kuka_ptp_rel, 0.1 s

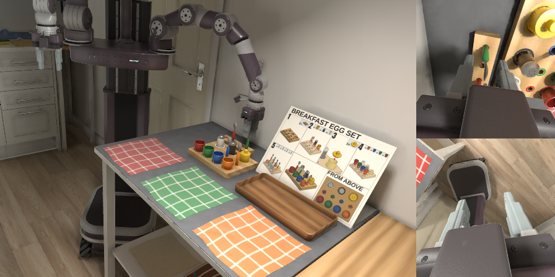R joints 8 -1 29 122 1 30 -9, 327 -221 1116, 0 1 -100, 0 -100 -1, 55. L joints 56 63 20 62 0 35 -19, 331 594 904, 0 -1 -100, 61 -80 1, 36. Torso joints 850. Base. Camera 1655 275 1474, -90 10 -42, 6 99 11

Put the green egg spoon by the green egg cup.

R: PTP_REL {A1 -0.04, A2 0.02, A3 -0.01, A4 -0.02, A5 -0.02, A6 0.03, A7 0.06}
L: PTP_REL {A1 0.01, A2 0.97, A3 0.01, A4 -0.59, A5 0.00, A6 -0.23, A7 -0.01}
L: GRIP(33.4)
